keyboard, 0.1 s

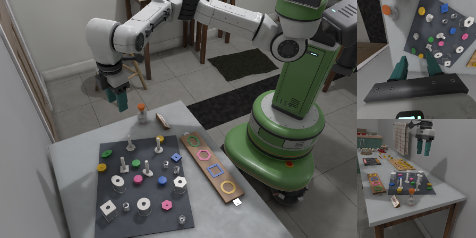R -184 562 645, 0 100 0, 67 0 -74, 48. Base. Camera 802, 0 70 71, 100 -1 0

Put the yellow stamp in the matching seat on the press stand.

> a10 s19
